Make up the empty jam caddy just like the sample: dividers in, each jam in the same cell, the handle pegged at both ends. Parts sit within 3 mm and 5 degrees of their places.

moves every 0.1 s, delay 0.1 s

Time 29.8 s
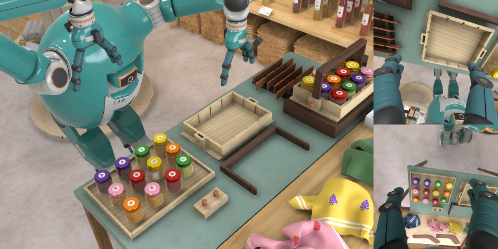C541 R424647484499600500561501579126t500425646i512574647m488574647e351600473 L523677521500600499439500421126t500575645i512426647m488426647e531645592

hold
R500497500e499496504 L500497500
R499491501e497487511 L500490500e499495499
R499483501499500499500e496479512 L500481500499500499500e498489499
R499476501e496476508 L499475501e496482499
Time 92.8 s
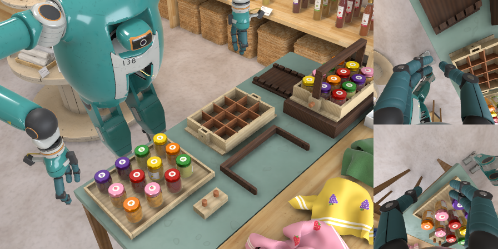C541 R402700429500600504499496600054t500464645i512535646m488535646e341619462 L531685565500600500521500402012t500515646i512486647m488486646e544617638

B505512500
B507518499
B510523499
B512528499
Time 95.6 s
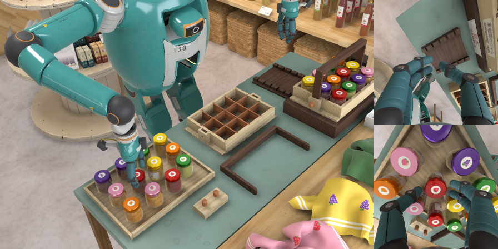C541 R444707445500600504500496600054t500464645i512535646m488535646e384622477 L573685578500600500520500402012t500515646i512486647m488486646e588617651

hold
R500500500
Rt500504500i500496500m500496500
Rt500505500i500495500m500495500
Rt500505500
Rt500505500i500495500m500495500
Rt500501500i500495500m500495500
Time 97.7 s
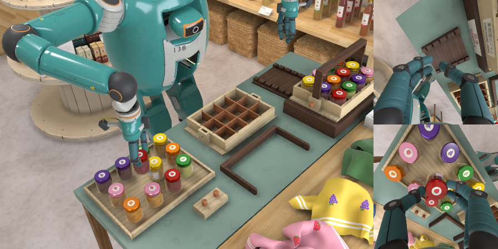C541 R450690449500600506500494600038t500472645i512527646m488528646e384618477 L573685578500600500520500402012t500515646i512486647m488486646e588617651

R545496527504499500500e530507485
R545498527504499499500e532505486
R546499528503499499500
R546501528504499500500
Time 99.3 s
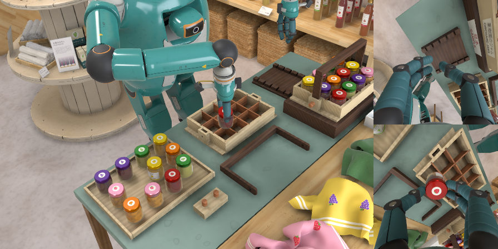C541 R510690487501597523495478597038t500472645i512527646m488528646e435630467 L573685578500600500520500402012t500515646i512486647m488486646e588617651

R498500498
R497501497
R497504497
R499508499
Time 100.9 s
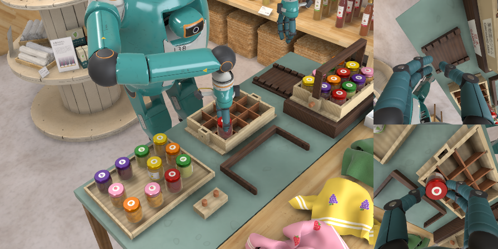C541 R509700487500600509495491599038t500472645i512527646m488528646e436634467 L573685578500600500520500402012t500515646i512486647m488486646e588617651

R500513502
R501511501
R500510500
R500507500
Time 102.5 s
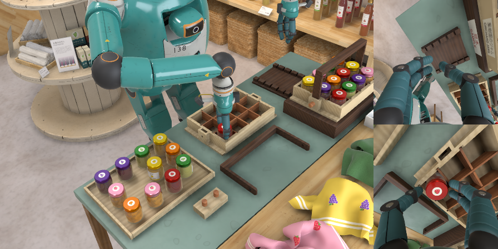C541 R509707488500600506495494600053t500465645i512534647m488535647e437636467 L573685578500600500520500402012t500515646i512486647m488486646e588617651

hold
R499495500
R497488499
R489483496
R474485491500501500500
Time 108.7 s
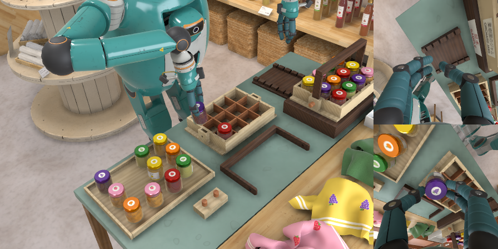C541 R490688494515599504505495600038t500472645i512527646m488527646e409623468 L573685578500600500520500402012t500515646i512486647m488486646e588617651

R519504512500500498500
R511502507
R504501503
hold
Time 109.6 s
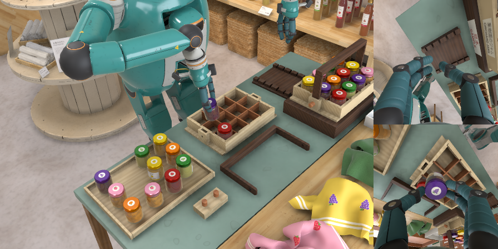C541 R498691499518598504505495600038t500472645i512527646m488527646e420627466 L573685578500600500520500402012t500515646i512486647m488486646e588617651

R499515500
R500514500
R500511500
R499506500
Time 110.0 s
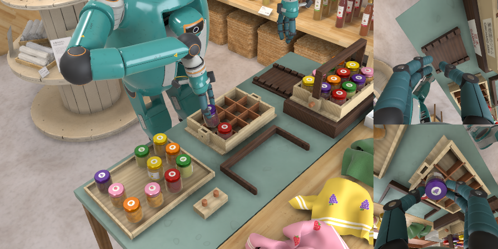C541 R497697499519598503505496600038t500472645i512527646m488527646e419631466 L573685578500600500520500402012t500515646i512486647m488486646e588617651

R498502500500500501500
R500500500500500504500
R504501500500500508500
R507503499501500510500
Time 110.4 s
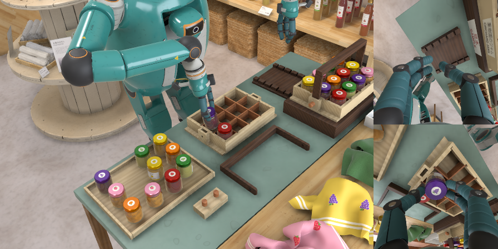C541 R497699499516599503506496600038t500472645i512527646m488527646e420631466 L573685578500600500520500402012t500515646i512486647m488486646e588617651

R507505499501500510500
R504509500500500507500
R503511500500500504500
R502512500500500502500
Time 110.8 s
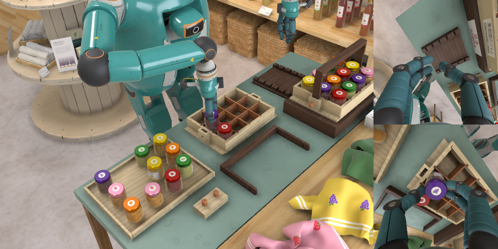C541 R499701499503600504506496600038t500472645i512527646m488527646e430633466 L573685578500600500520500402012t500515646i512486647m488486646e588617651

R500512500
R499510500
R500507500
hold
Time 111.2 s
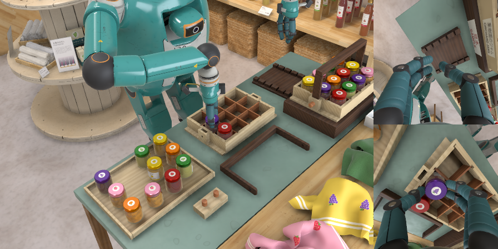C541 R499706498501600504506496600038t500472645i512527646m488527646e432636467 L573685578500600500520500402012t500515646i512486647m488486646e588617651

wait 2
R500501500t500514496i500489497m500489497
Rt500499500i500499500m500499500
Rt500498500i500501500m500501500
Rt500498500i500503500m500503500
Rt500497500i500504500m500504500
Rt500495500i500507500m500506500
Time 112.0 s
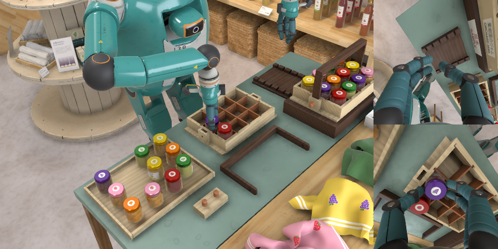C541 R499707499501600504506496600043t500469645i512529646m488529646e432636467 L573685578500600500520500402012t500515646i512486647m488486646e588617651

Rt500495500m500505500
Ri500504500
Rt500499501
hold
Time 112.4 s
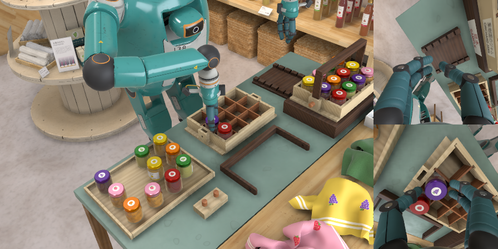C541 R499707499501600504506496600054t500464645i512535646m488534646e432636467 L573685578500600500520500402012t500515646i512486647m488486646e588617651

R499496499500499500500
R497488497500498500500e496489499
R489484490500495500500
R478487479500490500500
R468490470500485500500
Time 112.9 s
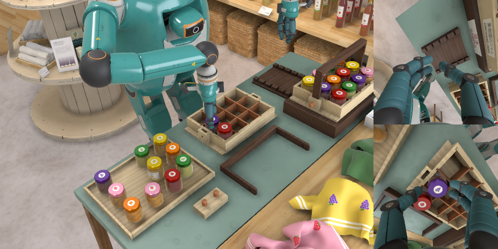C541 R497703497501600504502496600053t500464646i512535646m488535646e429633466 L573685578500600500520500402012t500515646i512486647m488486646e588617651

R462493465500482501500
R459495463500481501500
R459497461500480500500
R458499461499480501500
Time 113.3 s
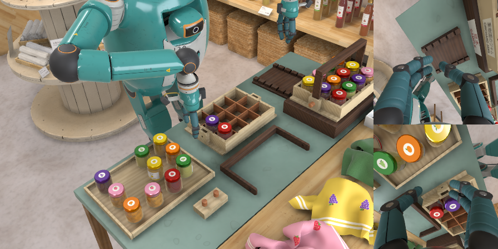C541 R482700482500600504477496597053t500464646i512535646m488535646e410627467 L573685578500600500520500402012t500515646i512486647m488486646e588617651

R458500462499480501500
R462500464500482500500e470487512
R466500468500484500500
R473500475499487501500
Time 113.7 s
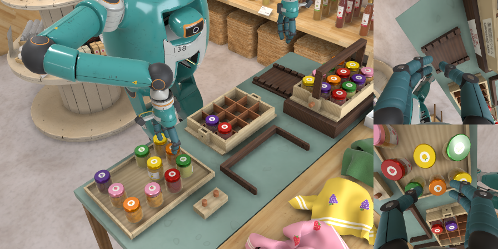C541 R465700465499600504451496587053t500464646i512535646m488535646e394623472 L573685578500600500520500402012t500515646i512486647m488486646e588617651

R480500482499490501500
R489500489500494500500
R496500495500498500500
R499500499
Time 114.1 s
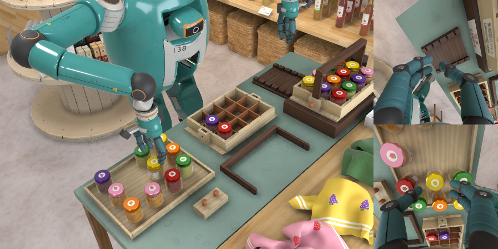C541 R456699457498600504438496578053t500464646i512535646m488535646e389621475 L573685578500600500520500402012t500515646i512486647m488486646e588617651

hold
hold
R500508501
R500517501
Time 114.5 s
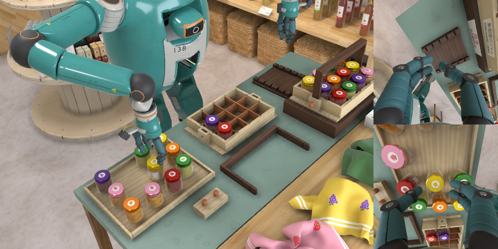C541 R456700457498600503438496578053t500464646i512535646m488535646e389620475 L573685578500600500520500402012t500515646i512486647m488486646e588617651

R500519500
R500516500
R500510500
hold
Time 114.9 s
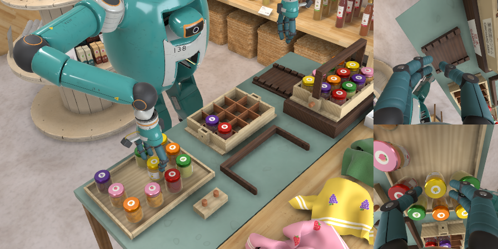C541 R456707457498600503438496578053t500464646i512535646m488535646e390623474 L573685578500600500520500402012t500515646i512486647m488486646e588617651

hold
hold
Rt500505500i500495500m500495500
hold
R500500500499500500500t500505500
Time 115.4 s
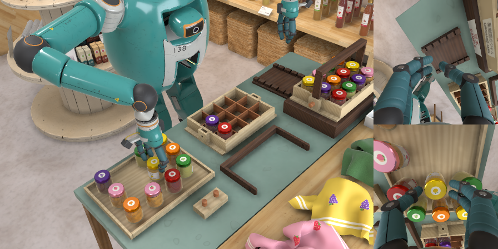C541 R456707457498600504438496578049t500466646i512533646m488533646e390624474 L573685578500600500520500402012t500515646i512486647m488486646e588617651

Rt500501500i500495500m500495500
Ri500495500m500495500
Rm500495500
Rt500502499i500501500m500501500
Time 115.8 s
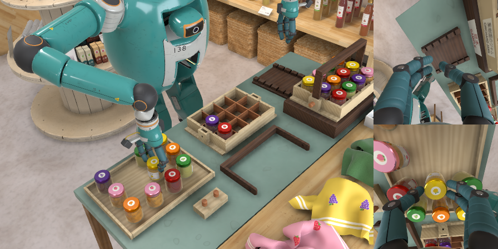C541 R456707457498600503438496578043t500468646i512528647m488528647e390624474 L573685578500600500520500402012t500515646i512486647m488486646e588617651

Rt500513497i500494499m500494499
Rt500524493i500486496m500486496
Rt500529489i500478493m500478493
R500496500t500527490
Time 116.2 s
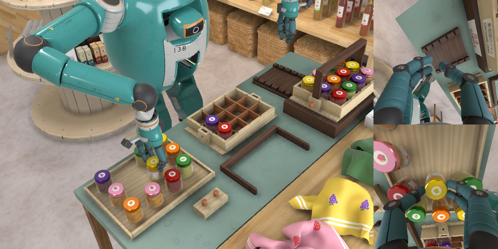C541 R456707457498600503438496578039t500472645i512528647m488527647e390624474 L573685578500600500520500402012t500515646i512486647m488486646e588617651

R500488500i500476492m500477492
R500476500t500527490
R501466501
R504465506501506500500
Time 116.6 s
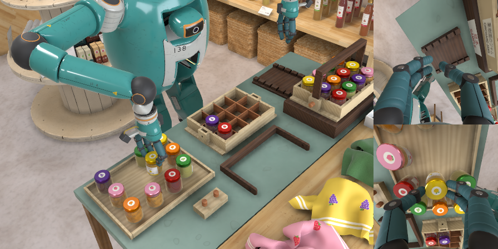C541 R456700457498600503438496578038t500472645i512528646m488527646e389622474 L573685578500600500520500402012t500515646i512486647m488486646e588617651

R510473515502517499500
R515482522503525498500
R516489525503528498500e505494499
R517493526503529498500
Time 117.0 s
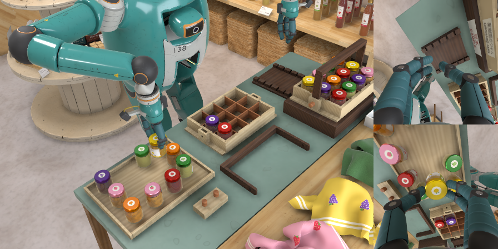C541 R460690464500600506461495592038t500472645i512528646m488527646e388618475 L573685578500600500520500402012t500515646i512486647m488486646e588617651

R517495527503530497500
R517496527503530497500
R517497526503530498500
R517498527503530498500
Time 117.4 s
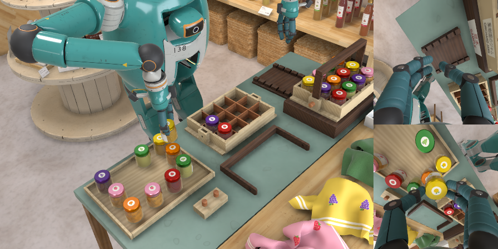C541 R467688476507599508504492600038t500472645i512528646m488527646e390617475 L573685578500600500520500402012t500515646i512486647m488486646e588617651

R517499527503529498500
R517499527503529497500
R517500527503530497500
R517501527503530498500e516500494
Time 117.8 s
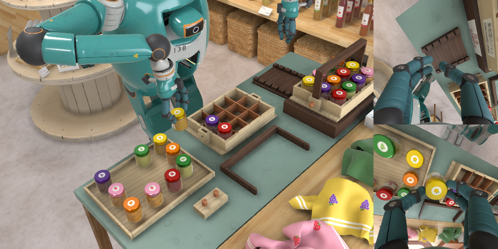C541 R475688487513599507546488588038t500472645i512528646m488527646e394618473 L573685578500600500520500402012t500515646i512486647m488486646e588617651

R517502527504530498500e518503493
R518502527503529497500e521505493
R517503528503529498500
R516502525503528498500
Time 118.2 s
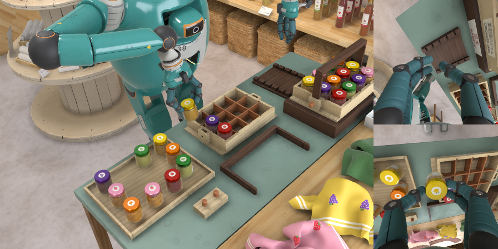C541 R482689499519598504579483559038t500472645i512528646m488527646e402620470 L573685578500600500520500402012t500515646i512486647m488486646e588617651

R513504522503524498500
R510502518502519498500
R507501513502514499500
R505500507501508499500
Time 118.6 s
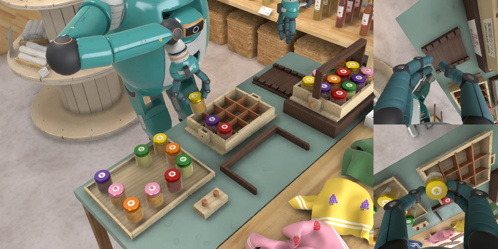C541 R487690508522598500593479530038t500472645i512528646m488527646e412623467 L573685578500600500520500402012t500515646i512486647m488486646e588617651

hold
hold
R499500500
hold
R500503500
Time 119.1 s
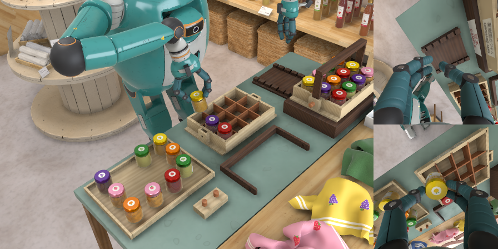C541 R488690509522597500594479526038t500472645i512528646m488527646e415624467 L573685578500600500520500402012t500515646i512486647m488486646e588617651

R500507500500501501500
R500512500
R500515500
R499515499
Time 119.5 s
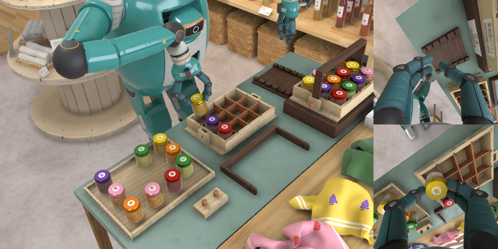C541 R488694509521598499595479525038t500472645i512528646m488527646e416626467 L573685578500600500520500402012t500515646i512486647m488486646e588617651

R499512500
R499508500
R498504500
R499502501501500503500
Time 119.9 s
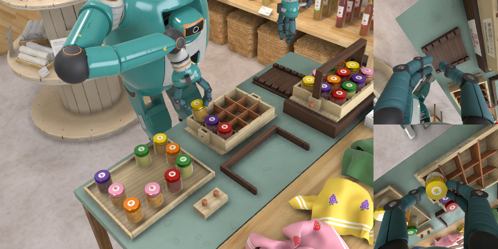C541 R488699509521598499595479525038t500472645i512528646m488527646e416629467 L573685578500600500520500402012t500515646i512486647m488486646e588617651

R503501501501500507500
R505502500501500509500
R506504499501500510500
R505507499500500508500
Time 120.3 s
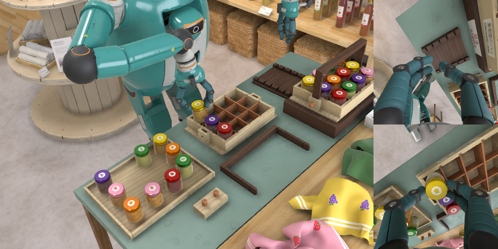C541 R489700509512599501596489524038t500472645i512528646m488527646e421630466 L573685578500600500520500402012t500515646i512486647m488486646e588617651

R504510500500500506500
R502512500
R501513500
R500511500e502503500
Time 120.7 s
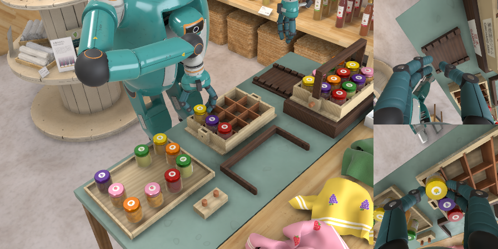C541 R490704509504600501597496524038t500472645i512528646m488527646e428633466 L573685578500600500520500402012t500515646i512486647m488486646e588617651

R500508500
R500504500
hold
hold
R500502500t500520494i500482495m500482495
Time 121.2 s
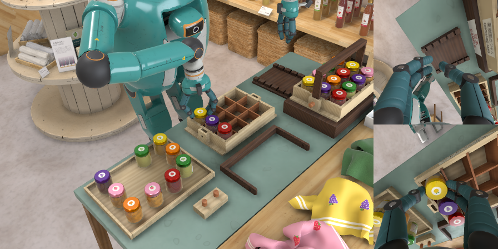C541 R490707509504600501597496525039t500471645i512528646m488527646e428634466 L573685578500600500520500402012t500515646i512486647m488486646e588617651

Rt500507499i500494499m500494499
Rt500499500i500501500m500501500
Rt500498500i500502500m500502500
Rt500497500i500503500m500503500
Rt500497500i500504500m500504500
R500500500t500495500i500505500m500506500
hold
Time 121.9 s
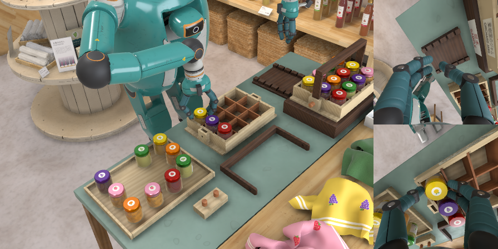C541 R490708509504600501597496524046t500468645i512531646m488530646e428634466 L573685578500600500520500402012t500515646i512486647m488486646e588617651

Ri500502500
hold
R500499500
R499492498
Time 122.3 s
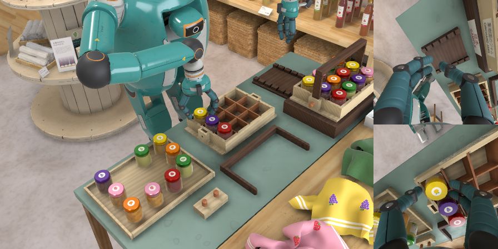C541 R490708509504600501597496524053t500464645i512535646m488535646e428634466 L573685578500600500520500402012t500515646i512486647m488486646e588617651

R498486494500501500500
R495485482500504500500
R492488470500508500500
R489490459500510500500
